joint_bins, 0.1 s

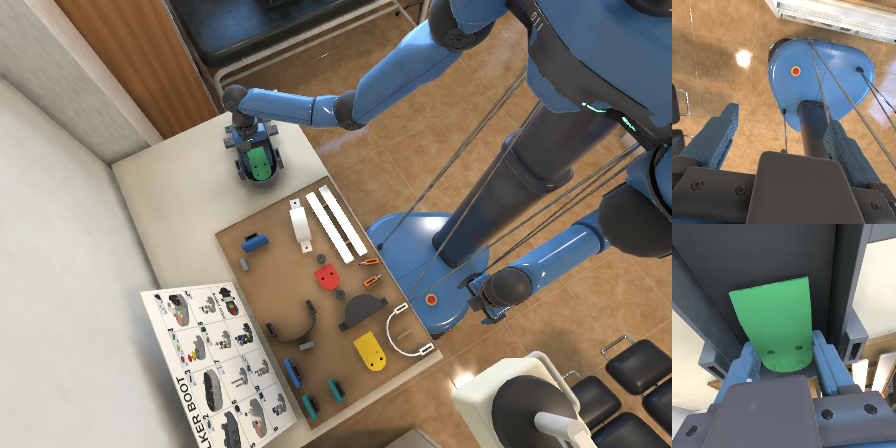R joints 41 24 66 20 -101 62, 472 -463 61, 8 37 -93, -98 20 0, 57. L joints 0 -46 140 0 -95 0, 166 216 104, 0 0 -100, 0 -100 0, 94. Torso joints 755. Base. Camera 546 169 1121, -16 -30 -94, -87 50 -1

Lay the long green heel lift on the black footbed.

128 129 126 128 130 127 128 128 128 128 128 128 128 255 128 128 128 128
